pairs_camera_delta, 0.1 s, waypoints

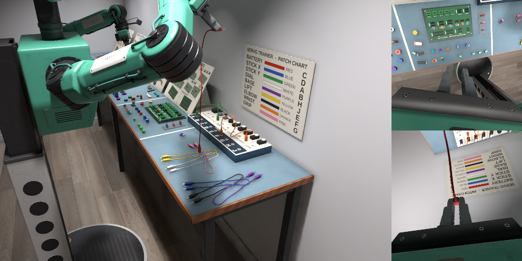R 62 -336 953, 67 53 52, -34 -40 85, 10. L -344 -398 1539, 22 92 32, 12 30 -95, 19. Base. Camera 669, 0 -90 -44

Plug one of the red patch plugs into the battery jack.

R: position x=-24 y=-11 z=+25 rotation rx=-9.5 ry=-10.2 rz=-7.9 grip=-9 | L: position x=+0 y=+0 z=+0 | base forward=+0 left=+0 turn_left=+0.0
